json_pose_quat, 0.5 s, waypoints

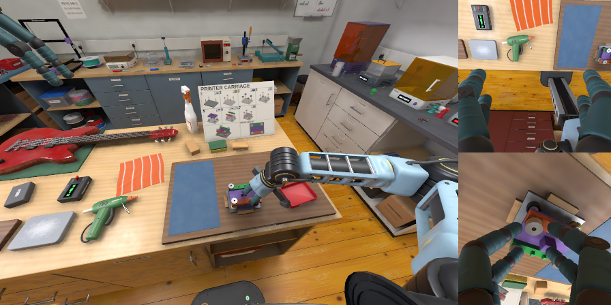R 399 -154 955, 25 14 -96, -49 87 0, 29, tips 19 -22 131, 19 23 131, -19 22 131, -19 -23 131. L 476 303 1351, 0 0 -100, 0 -100 0, 112, tips 19 66 131, 19 -66 131, -19 -66 131, -19 66 131. Base. Head -10 45. Camera 133 -14 1447, 69 -12 -71, -17 -98 0
{"right": {"position": [0.399, -0.154, 0.955], "rotation": [0.140, -0.248, 0.958, 0.037], "gripper": 0.029, "thumb": [0.019, -0.022, 0.131], "index": [0.019, 0.023, 0.131], "middle": [-0.019, 0.022, 0.131], "ring": [-0.019, -0.023, 0.131]}, "left": {"position": [0.476, 0.303, 1.351], "rotation": [0.001, 1.000, 0.000, -0.001], "gripper": 0.112, "thumb": [0.019, 0.066, 0.131], "index": [0.019, -0.066, 0.131], "middle": [-0.019, -0.066, 0.131], "ring": [-0.019, 0.066, 0.131]}, "base": [0.000, 0.000, 0.000], "head": [-0.174, 0.787]}

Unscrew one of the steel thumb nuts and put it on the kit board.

{"right": {"position": [0.400, -0.156, 0.954], "rotation": [0.145, -0.168, 0.975, 0.026], "index": [0.019, 0.024, 0.131]}}
